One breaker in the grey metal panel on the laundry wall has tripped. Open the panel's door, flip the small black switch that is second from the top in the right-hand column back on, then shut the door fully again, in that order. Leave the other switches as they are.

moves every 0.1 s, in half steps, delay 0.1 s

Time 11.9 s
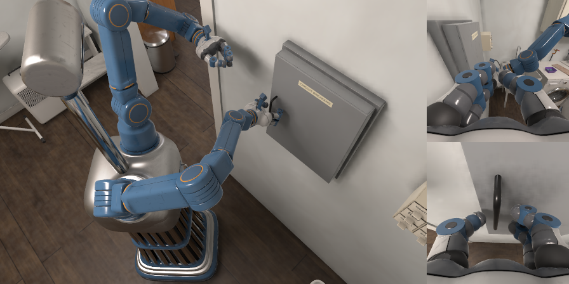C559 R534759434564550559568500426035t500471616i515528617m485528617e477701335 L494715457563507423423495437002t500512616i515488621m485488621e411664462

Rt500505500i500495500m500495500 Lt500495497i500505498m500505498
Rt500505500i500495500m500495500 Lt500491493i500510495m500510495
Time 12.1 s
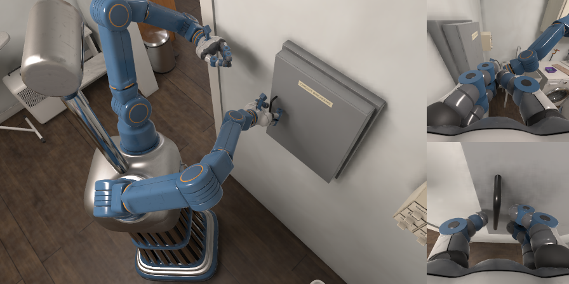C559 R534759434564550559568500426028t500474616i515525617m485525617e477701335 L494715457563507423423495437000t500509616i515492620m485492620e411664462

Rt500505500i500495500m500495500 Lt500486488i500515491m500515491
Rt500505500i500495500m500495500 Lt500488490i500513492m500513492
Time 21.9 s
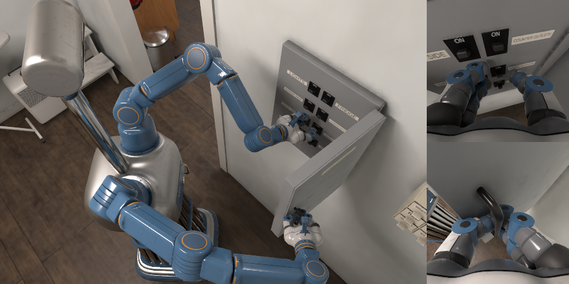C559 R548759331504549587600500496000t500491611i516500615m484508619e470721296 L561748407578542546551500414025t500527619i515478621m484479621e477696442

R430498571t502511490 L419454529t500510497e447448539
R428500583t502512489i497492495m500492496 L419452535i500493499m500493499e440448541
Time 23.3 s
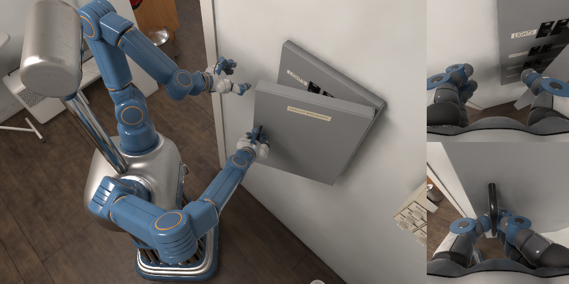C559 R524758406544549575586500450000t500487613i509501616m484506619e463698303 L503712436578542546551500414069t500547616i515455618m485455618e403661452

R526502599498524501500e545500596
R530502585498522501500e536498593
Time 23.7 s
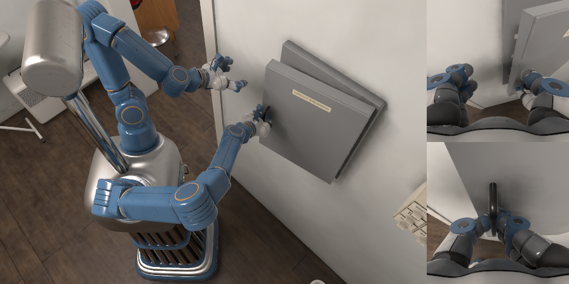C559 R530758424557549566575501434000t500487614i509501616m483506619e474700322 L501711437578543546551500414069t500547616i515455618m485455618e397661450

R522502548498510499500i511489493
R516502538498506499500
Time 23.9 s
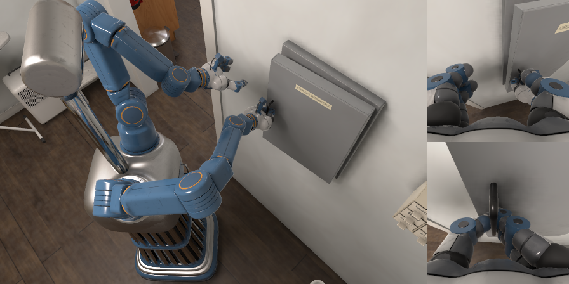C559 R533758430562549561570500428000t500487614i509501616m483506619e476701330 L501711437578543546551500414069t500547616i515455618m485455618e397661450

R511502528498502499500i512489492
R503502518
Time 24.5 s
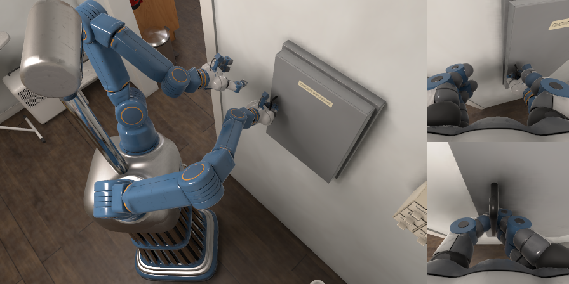C559 R537758435566549557565500424000t500487614i509501616m483505618e478702337 L501711437578542546551500414069t500547616i515455618m485455618e397661450

hold
L501500504
L502502507
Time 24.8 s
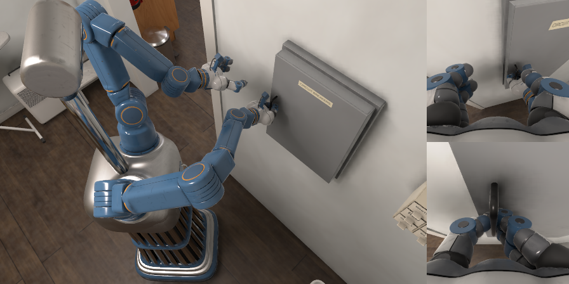C559 R537758435566549557566500425000t500487614i509502616m484505618e478702337 L501711437578542546551500414069t500547616i515455618m485455618e397661450

L502502507
Rt500514490m500489494
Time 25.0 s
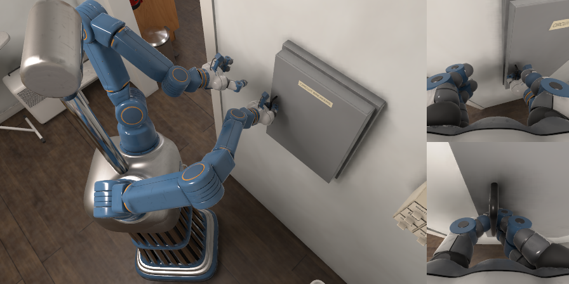C559 R537758435566549557566499425000t500487614i509501616m484505618e478702337 L501711438578542546551500414069t500547616i515455618m485455618e397661450

L501500504
hold
Rt500510493i504494496m499493496
R496504507499496502500t500503498i502498499m500498499
Rt500499500i500501500m500501500
Rt500499500i500501501m500502501
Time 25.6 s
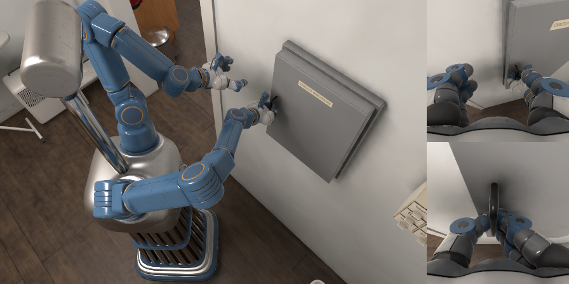C559 R537758435566549557566499425000t500486615i509502616m484505618e478702337 L502711438578542546551500414069t500547616i515455618m485455618e397661450

Rt500499499i500502501m500502501
Rt500498499i500503501m500502501
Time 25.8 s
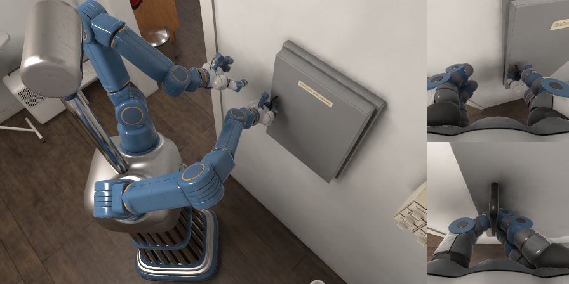C559 R537758435565549558566500425000t500484615i509502616m484506619e478702337 L502711438578542546551500414069t500547616i515455618m485455618e397661450

Rt500494500i501507503m500505500
Rt500488501i503519500m500517496
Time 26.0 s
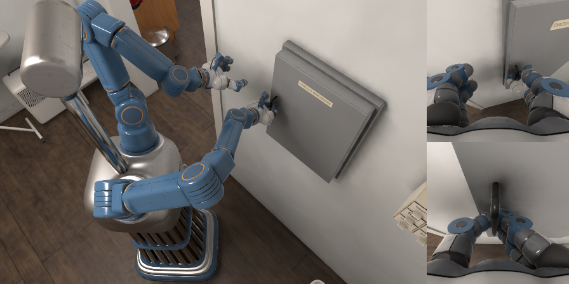C559 R536758435565549558567500425000t500484615i508503617m484508620e478702337 L502711438578542546551500414069t500547616i515455618m485455618e397661450

Rt500483501i505532496m501525493
Rt500481501i506540494m501530494
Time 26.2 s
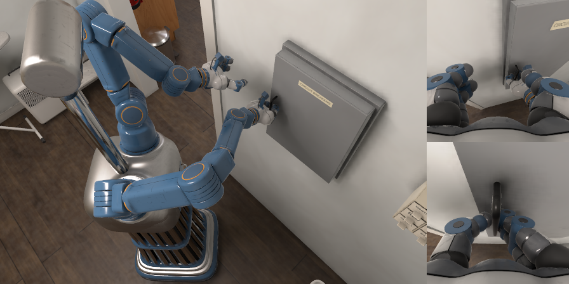C559 R536758435565549558567500426003t500481615i508504617m484509619e478702337 L502711438578542546551500414069t500547616i515455618m485455618e397661450

Rt500480501i506542493m501521500
Rt500479500i506535492m500520502
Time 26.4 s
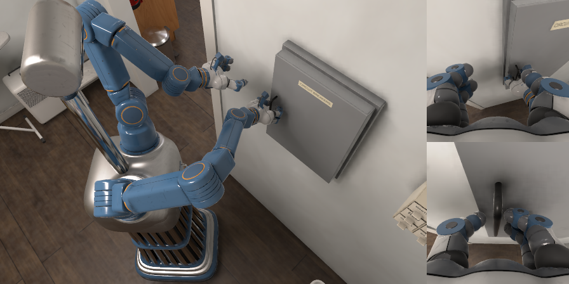C559 R536759436565549558567500426034t500468616i511524614m485525614e478702337 L502711438578543546551500414069t500547616i515455618m485455618e397661450

Rt500486500i506525493m500513503
Rt500494500i502504503
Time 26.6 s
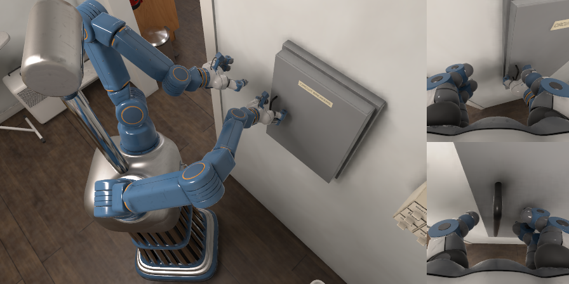C559 R536759436565549558567500426062t500457616i515547611m485537616e478702337 L502711438578543546551500414069t500547616i515455618m485455618e397661450

Rt500500499i499493507
Rt500502499i498490507
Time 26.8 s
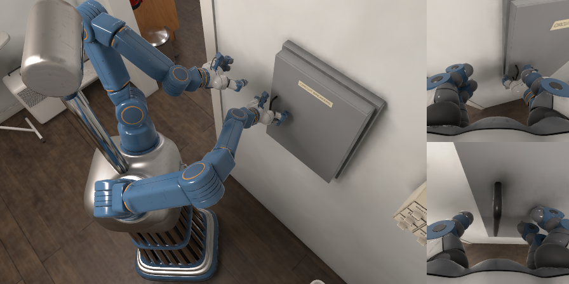C559 R536759436565549558567500426075t500451616i517554608m485543617e478702337 L502711438578543546551500414069t500547616i515455618m485455618e397661450

Rt500502500i498491507
Ri499492505
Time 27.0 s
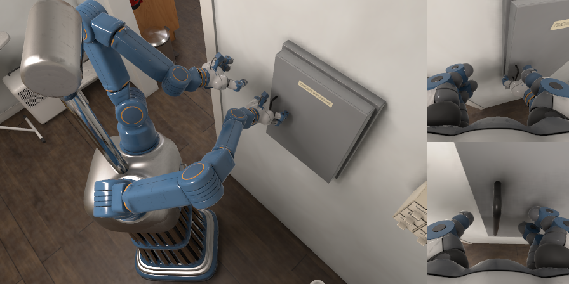C559 R536759435565549558567500425074t500452616i516552614m485545617e478702337 L501711438578542546551500414069t500547616i515455618m485455618e397661450

Ri500492504
R503502505
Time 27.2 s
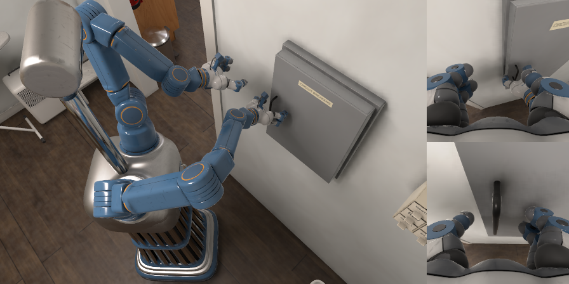C559 R536758435565549558566500425072t500453616i514549617m485545617e478702337 L501711438578542546551500414069t500547616i515455618m485455618e397661450

Ri502493502
R501502504i503493501
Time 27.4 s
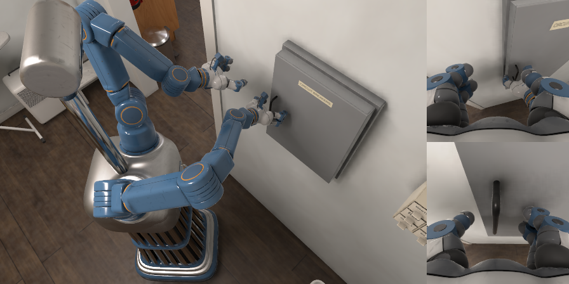C559 R536758435566549557566499425070t500453616i513547618m485545617e478702337 L501711438578542546551500414069t500547616i515455618m485455618e397661450

R497500503
R489492495i504494500
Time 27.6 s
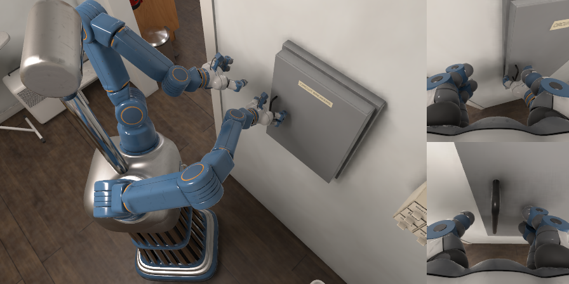C559 R536758435565549557566499425070t500453616i513545619m485545617e478702336 L502711438578542546551500414069t500547616i515455618m485455618e397661450

R478484483i504496499
R464480465i501501499
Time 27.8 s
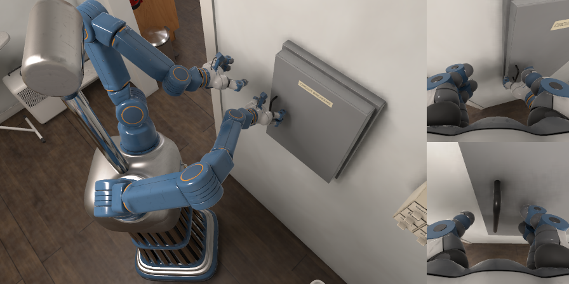C559 R534757434565549558567500425068t500453616i516542619m485545617e477700335 L502711438578543546551500414069t500547616i515455618m485455618e397661450

R454476451i499504499
R448476443
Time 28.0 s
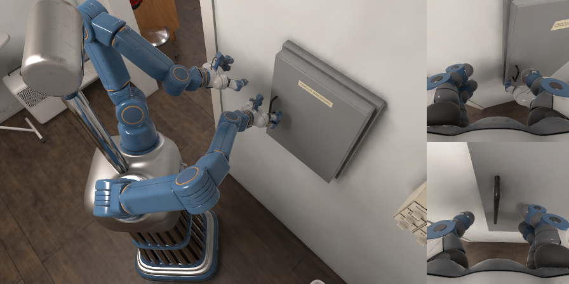C559 R530755429565549558567500426068t500453616i517541618m485545617e475698331 L502711438578543546551500414069t500547616i515455618m485455618e397661450

R446480441i499503499
R448484441
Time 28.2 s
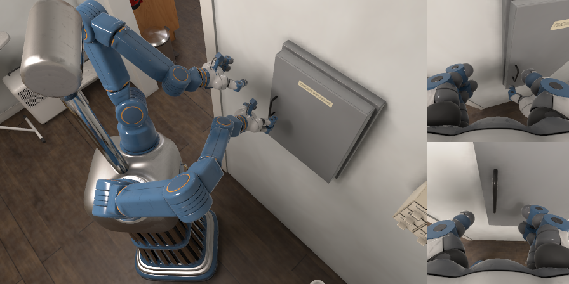C559 R524752423565549558567500426069t500453616i516544618m485545617e471693326 L502711438578543546551500414069t500547616i515455618m485455618e397661450

R453488445
R459490453
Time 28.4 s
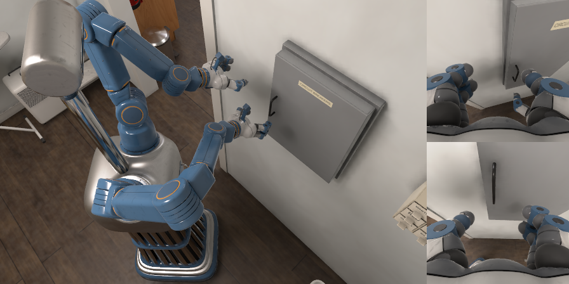C559 R518751416565549558567500426069t500453616i515545618m485545617e465690320 L502711438578543546551500414069t500547616i515455618m485455618e397661450

R469494464
R483498480
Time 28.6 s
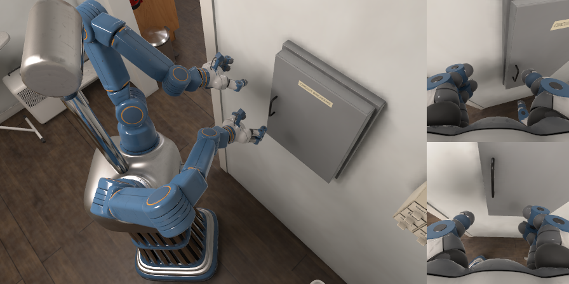C559 R514750411565549558567500426069t500453616i515545617m485545617e461687315 L502711438578543546551500414069t500547616i515455618m485455618e397661450

hold
hold
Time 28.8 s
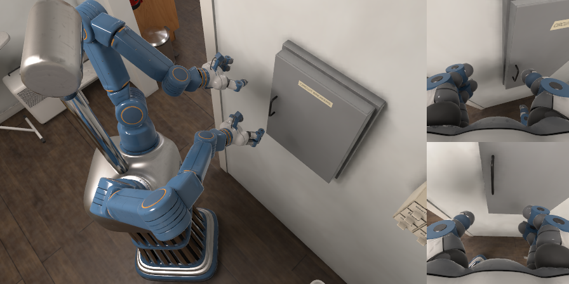C559 R513750410565549558567500426069t500453616i515545617m485545617e459686313 L502711438578542546551500414069t500547616i515455618m485455618e397661450

hold
hold
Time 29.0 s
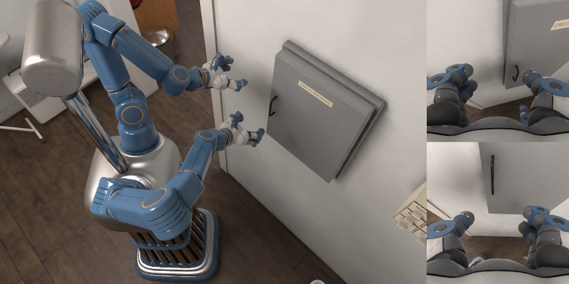C559 R513750410564550558567500426069t500453616i515545617m485545617e459686313 L502711438578543546551500414069t500547616i515455618m485455618e397661450

R498498499
hold
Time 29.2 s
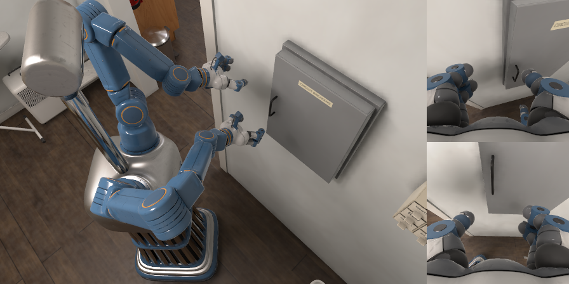C559 R513750410564550558567500426069t500453616i515545617m485545617e459686313 L502711438578543546551500414069t500547616i515455618m485455618e397661450

hold
hold
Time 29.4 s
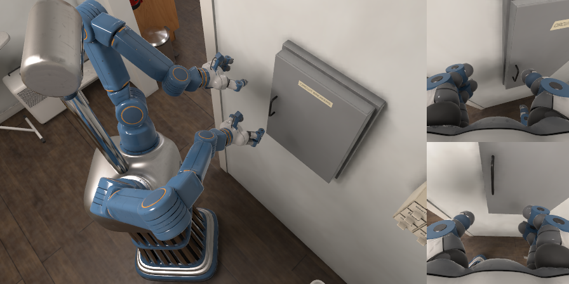C559 R513750410564550558567500426069t500453616i515545617m485545617e459686313 L502711438578543546551500414069t500547616i515455618m485455618e397661450

hold
hold
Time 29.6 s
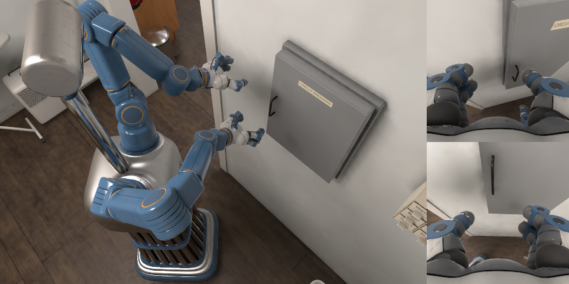C559 R513750410564550558567500426069t500453616i515545617m485545617e459686313 L502711438578543546551500414069t500547616i515455618m485455618e397661450

hold
hold
